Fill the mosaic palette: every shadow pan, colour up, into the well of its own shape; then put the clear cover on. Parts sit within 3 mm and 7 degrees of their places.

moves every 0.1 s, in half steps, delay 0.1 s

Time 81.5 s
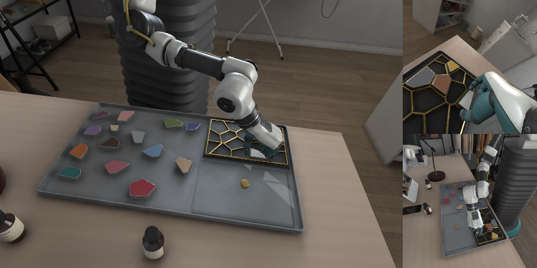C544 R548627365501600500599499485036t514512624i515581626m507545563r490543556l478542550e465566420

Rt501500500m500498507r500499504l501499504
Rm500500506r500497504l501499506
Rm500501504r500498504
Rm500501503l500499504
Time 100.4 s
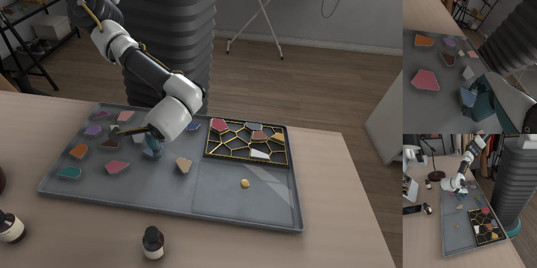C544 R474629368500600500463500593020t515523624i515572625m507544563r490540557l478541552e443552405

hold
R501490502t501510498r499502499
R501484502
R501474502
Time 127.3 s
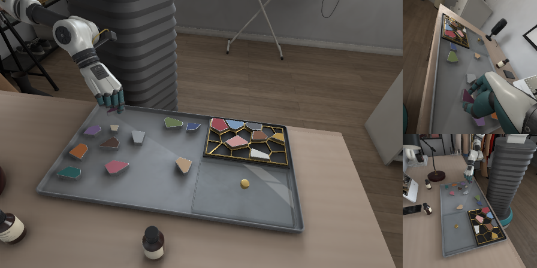C544 R444618400500600500576500435009t515531624i515565625m507545563r490543556l478542551e356553457

R610496463500486500500t501511497i501489497
R608498463500486500500
R608496463500486500500
R606496463500488500500
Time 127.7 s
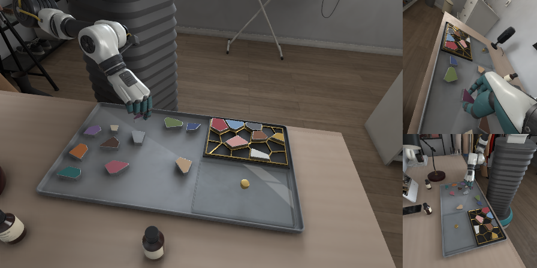C544 R465617393500600500581500442008t515531624i515565625m507545563r490543556l478542551e379569456

R608496463500488500500
R608498463498488500500
R606498463498486500500
R606498463500486500500
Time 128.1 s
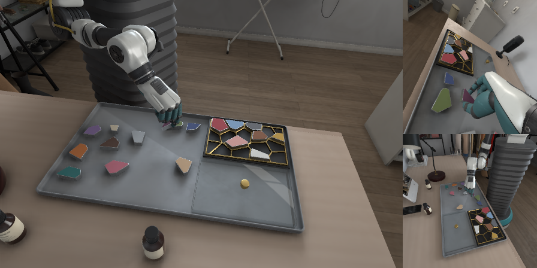C544 R486617385500600500586500449008t515531624i515565625m507545563r490543556l478542551e404575452

R604496463500488500500
R598500467500488500500
R583506472498490500500
R567512479498492498500
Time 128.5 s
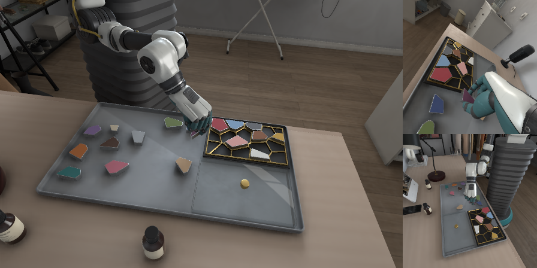C544 R505618378499600501590501457008t515531624i515565625m507545563r490543556l478542551e426573445

R551516484498494498500
R533516490
R520512495500498500500
hold
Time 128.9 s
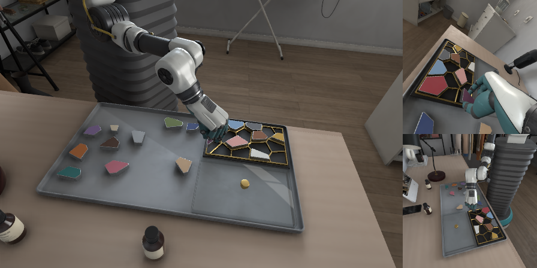C544 R514622375500600500592500460008t515531624i515565625m507545563r490543556l478542551e437569441

R502500502
hold
hold
hold
hold
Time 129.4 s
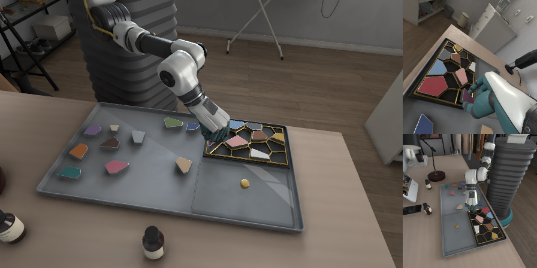C544 R515622375500600501592500461008t515531624i515565625m507545563r490543556l478542551e438569440

hold
R496494504
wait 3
R500506502
R502514502498500498500
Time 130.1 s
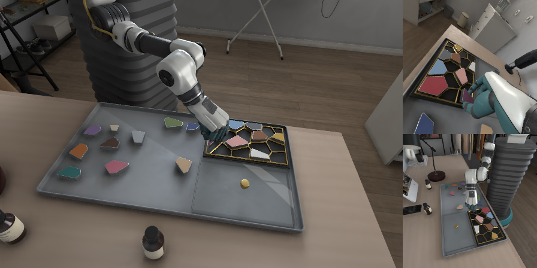C544 R515622375500600501592500461008t515531624i515565625m507545563r490543556l478542551e438569441

R502516502
R500512502
R500508502
R500506502
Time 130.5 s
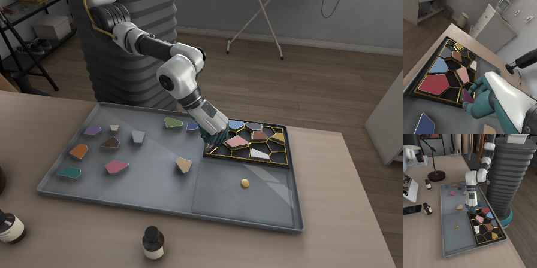C544 R515625375501600500592499461008t515531624i515565625m507545563r490543556l478542551e438569441

hold
Rt500508498i501492498
R500498502t500503499i500497499
Rt500499500i500501500
Rt500497500i500503500
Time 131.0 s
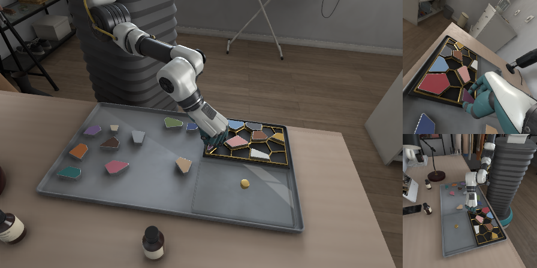C544 R515627375501600500592499461009t515531624i515565625m507545563r490543556l478542551e438569441

hold
hold
Rt500497500m500499504r500499504l500499503
Rm500500506r500499503
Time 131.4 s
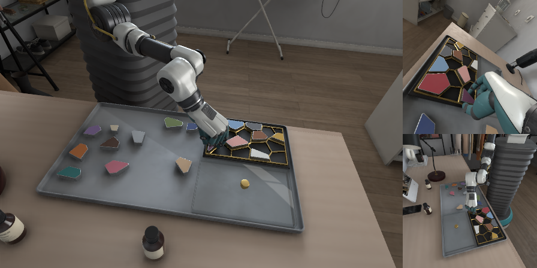C544 R515627375501600500592499461013t515528624i515568625m507545563r490543556l478542551e438569441

Rm500500506r500498507l501498506
Rm500500504r500499504l500499503
Rm500501503l500500503
Rm500500502r500500502l500500502
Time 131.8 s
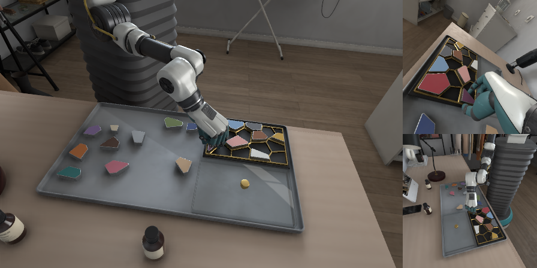C544 R515627375501600500592499461015t515526624i515568625m507544569r490541562l478540556e438569441

R500492504m500500502
R500486504m499500502r500500502
R500480502m499500502r500500502l501500501
R500476502m500500502
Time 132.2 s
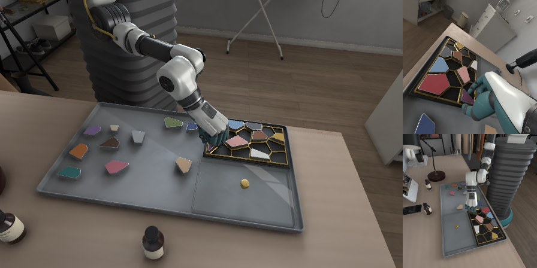C544 R515626375501600500592499461015t515526624i515568625m506544572r490541564l478540558e438569441

R490470502500504500500t500488500i500512500
R474468503500512500500l500499501
R450470504500524500500
R428474505500536500500
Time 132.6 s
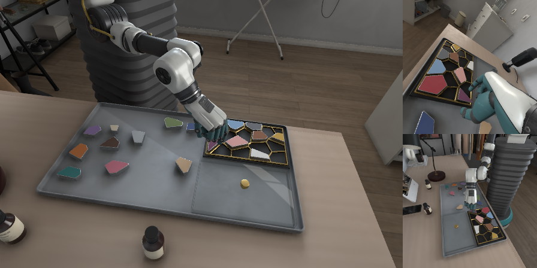C544 R512621375501600500590499456031t515516624i515579625m506544574r490541566l479539559e436570442

R408480504500544502500
R396484503500552502500
R390490505500556500500
R388494505500558500500
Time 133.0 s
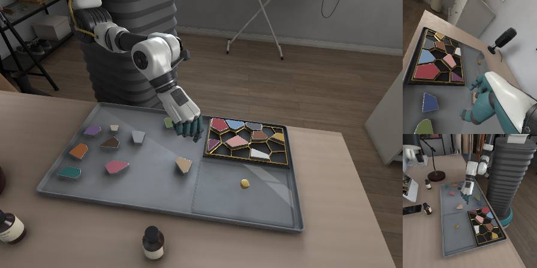C544 R494617375500600500572500431033t515514624i515580625m506544574r490541566l478539560e422574447

R386496505500558500500
R388498503500556502500
R388498503500556502500
R388498503500558502500
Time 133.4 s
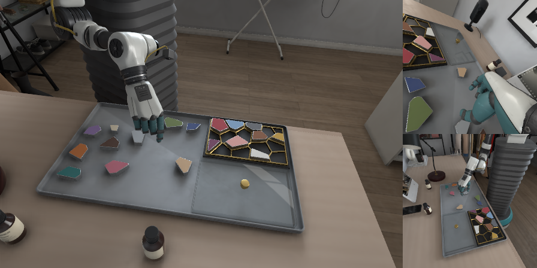C544 R471617376500600500541500409033t515514624i515580625m506544574r490541566l478539560e405575453

R394500503500556500500
R404506503500550500500
R420516502500542500500
R436526503500532502500
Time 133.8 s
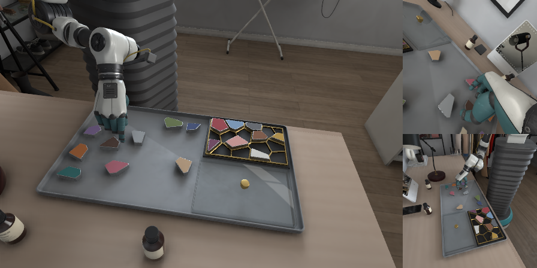C544 R451618376501600500506500400033t515514624i515580625m506544574r490541566l478539560e390573454

R456528502500522502500
R474526501500514502500
R488518501500508500500
hold
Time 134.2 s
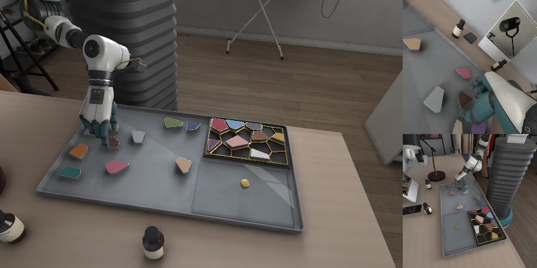C544 R443624376500600500492500400033t515514624i515580625m506544574r490541566l478539560e384571455

R500500502
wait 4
R504498498
hold
hold
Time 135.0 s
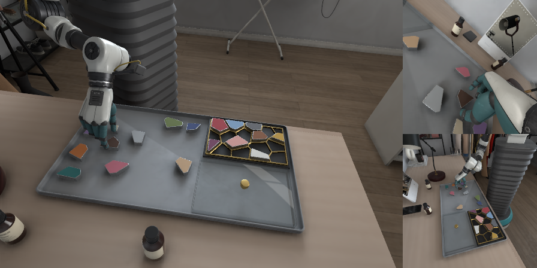C544 R442624376500600500491500400033t515514624i515580625m506544574r490541566l478539560e384571455

hold
R502508502
R502520504500502502500
R502522504
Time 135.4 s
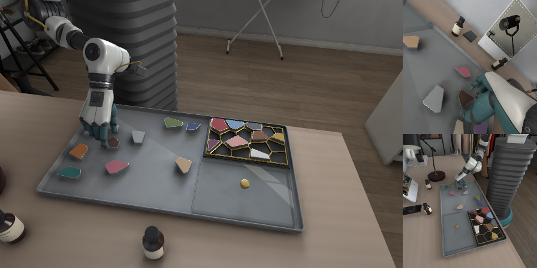C544 R442626376500600500491500400033t515514624i515580625m506544574r490541566l478539560e384571455

R502518502
R502510500
R502504500
hold
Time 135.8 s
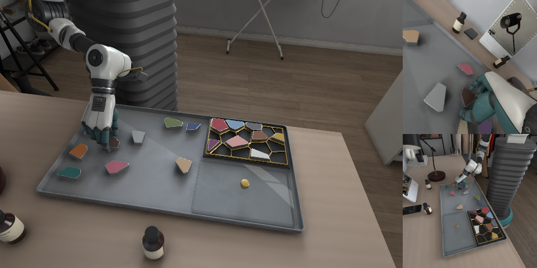C544 R442629376500600500491500400033t515514624i515580625m506544574r490541566l478539560e386572456

hold
Rt500506500i500495500
hold
Ri500495500
Rt500504500i500495500
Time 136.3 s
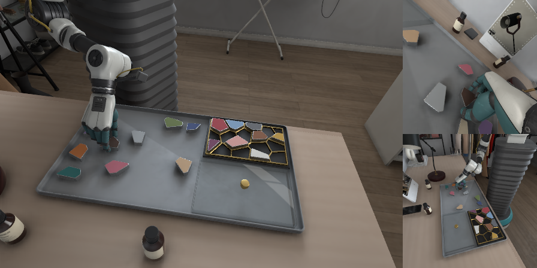C544 R442629377500600500491500400027t515518624i515576625m506544574r490541566l478539560e386572456

hold
Rt500501500i500498500
Rt501506499i501495499m500500499r500500499l500500499
Rt501510498i501490498m500500497r500500497l501500497
Rt501511498i501490498
Rt501512498i501488498m500500497r500500497l501501497
Rm500500497r500500497l501501497
Rm500500497
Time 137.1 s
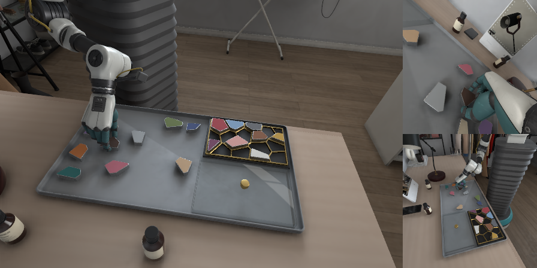C544 R442629377499600500491500400023t515520624i515574625m507544571r490541563l479539557e386572456

Ri501489498m500500497r500500497l500500498
hold
R502492502m500500497r500501497l500500498
R502484502
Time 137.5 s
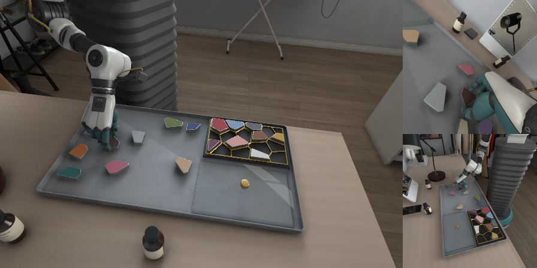C544 R442629377499600500491500400024t515520624i515573625m507544567r490540559l479540554e386572456

R502476500m500500497l500501498
R504468500m500501498r499501499
R518462499
R538458500
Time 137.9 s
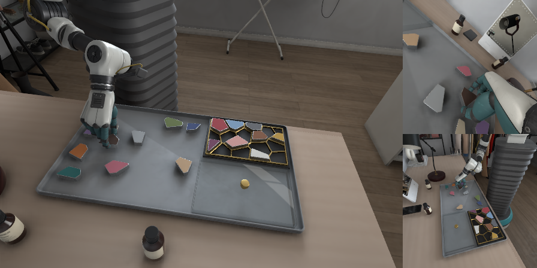C544 R442626376499600500491500400024t515520624i515573625m507544564r490542557l479541552e385571456

R562464497m500500499r500501499l500501499
R580470498502502500500
R596478497
R606484495500504500500
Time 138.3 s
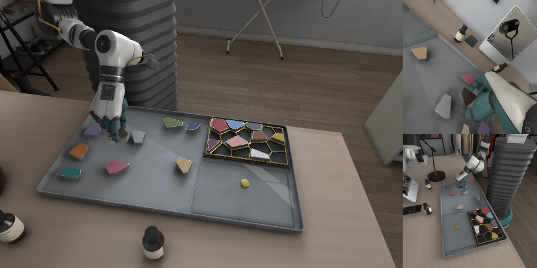C544 R452619376500600500490500400024t515520624i515573625m507545563r490543556l478542551e396574456

R610492493
R610496493
R610498495500502500500
R610498495
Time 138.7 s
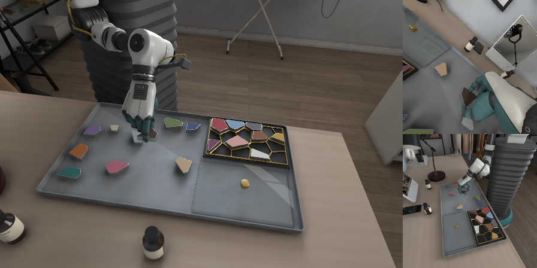C544 R473617375499600501488500401024t515520624i515573625m507545562r490543556l478542551e419576456

R612498495500504498500
R610496495
R610496495
R606498495498502500500
